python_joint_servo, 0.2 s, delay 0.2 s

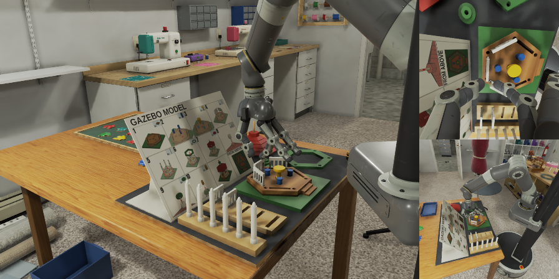R joints -75 43 -46 105 21 60 123, 467 329 120, -3 -4 -100, -63 -78 5, 17, tips 0 -22 176, 30 122 159, 0 19 178, -30 123 159. Torso joints 696. Base. Camera -574 468 527, 94 1 -33, -1 -100 -4
arm.servo_j([-1.304, 0.744, -0.805, 1.837, 0.370, 1.054, 2.148])
arm.gripper.move(0.017)
arm.move_thumb(0.000, -0.022, 0.176)
arm.move_index(0.030, 0.122, 0.159)
arm.move_middle(0.000, 0.019, 0.178)
arm.move_ring(-0.030, 0.123, 0.159)
torso.move(0.696)
base.move(0.000, 0.000, 0.000)

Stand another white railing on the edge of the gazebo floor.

arm.servo_j([-1.516, 0.689, -0.828, 1.936, 0.403, 0.991, 2.316])
arm.gripper.move(0.018)
arm.move_index(0.030, 0.126, 0.155)
arm.move_middle(0.000, 0.020, 0.178)
arm.move_ring(-0.030, 0.126, 0.156)
